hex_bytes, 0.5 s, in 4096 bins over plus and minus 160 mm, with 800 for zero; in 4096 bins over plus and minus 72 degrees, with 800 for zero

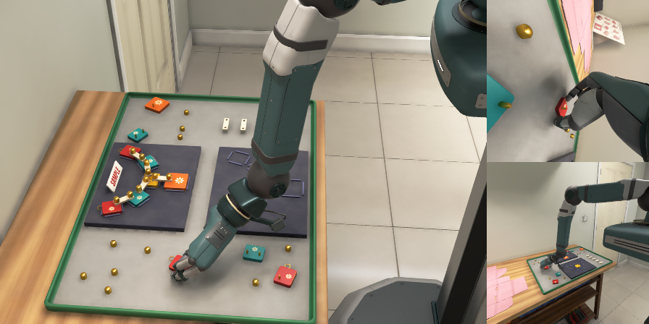R -119 924 773, -58 77 27, -42 0 -91, 26, tips 14 18 125, 15 74 125, 7 44 71. Base. Camera 945, -1 66 75, 100 1 0

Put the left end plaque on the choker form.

7767FC7758A498A909FFF82998579282769E7A67F67FE7F9800800800
